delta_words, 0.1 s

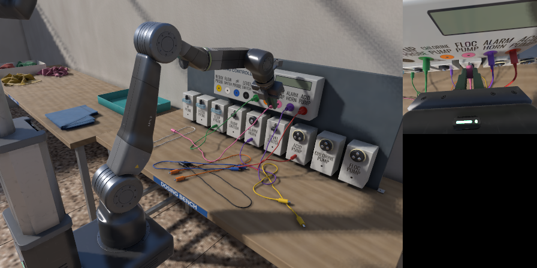R 289 352 1026, 39 83 40, 71 0 -70, 13. Base. Camera 615, 1 43 90, 100 -1 0

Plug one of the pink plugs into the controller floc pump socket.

R right 9 away 8 tipaway 1 tipright 1 close 13 B500500500
